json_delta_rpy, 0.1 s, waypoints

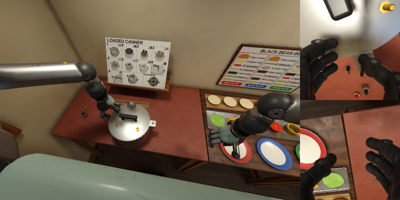R 355 -296 1008, 1 1 -100, 6 100 1, 45, tips 0 -30 145, 23 32 147, 0 32 147, -23 33 147. L 443 297 985, 5 -2 -100, -90 42 -5, 31, tips 0 22 144, 23 -27 146, 0 -27 147, -23 -26 147. Base. Camera 128 11 1587, 59 10 -80, 16 -99 0

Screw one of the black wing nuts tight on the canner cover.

{"right": {"position": {"x": -0.2, "y": 0.9, "z": 0.2}, "thumb": {"thumb_x": 0.0, "thumb_y": 0.0, "thumb_z": -0.1}, "index": {"index_x": 0.0, "index_y": 0.2, "index_z": 0.2}, "middle": {"middle_x": 0.0, "middle_y": -0.3, "middle_z": -0.8}, "ring": {"ring_x": 0.0, "ring_y": 0.7, "ring_z": 0.2}}, "left": {"position": {"x": -11.4, "y": 21.0, "z": -1.4}, "rotation": {"roll": -0.1, "pitch": 0.2, "yaw": 0.0}, "grip": 0.30, "thumb": {"thumb_x": 0.0, "thumb_y": 7.0, "thumb_z": 1.0}, "index": {"index_x": 0.0, "index_y": -0.6, "index_z": 0.0}, "middle": {"middle_x": 0.0, "middle_y": -0.5, "middle_z": 0.0}, "ring": {"ring_x": 0.0, "ring_y": 0.1, "ring_z": 0.1}}, "base": {"forward": -0.1, "left": 0.3, "turn_left": 0.0}}
